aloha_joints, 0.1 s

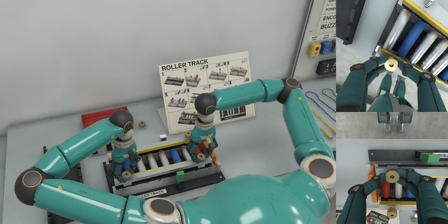R joints 121 47 -73 114 104 -90 1, 393 -19 113, 0 -1 -100, -6 100 -1, 21, tips 0 -20 145, 12 18 146, -12 17 146. L joints 99 90 -58 129 -74 93 1, 392 257 114, 1 0 -100, 45 -89 0, 21, tips 0 20 145, 12 -18 146, -12 -18 146. Torso joints 405. Base. Camera -399 370 1003, 75 -25 -62, -31 -95 0
[1.734, 1.565, -1.004, 2.244, -1.299, 1.631, 0.023, 0.16, 0.000, 0.020, 0.145, 0.012, -0.018, 0.146, -0.012, -0.018, 0.146, 2.114, 0.818, -1.279, 1.985, 1.820, -1.578, 0.011, 0.16, 0.000, -0.020, 0.145, 0.012, 0.018, 0.146, -0.012, 0.017, 0.146, 0.405, 0.000, 0.000, 0.000]

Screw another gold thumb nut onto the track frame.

[1.699, 1.561, -0.963, 2.246, -1.298, 1.647, -0.453, 0.04, 0.000, 0.007, 0.141, 0.012, -0.011, 0.144, -0.012, -0.010, 0.144, 2.142, 0.824, -1.311, 1.986, 1.832, -1.548, 0.469, 0.05, 0.000, -0.008, 0.141, 0.012, 0.011, 0.144, -0.012, 0.010, 0.144, 0.406, 0.000, 0.000, 0.000]
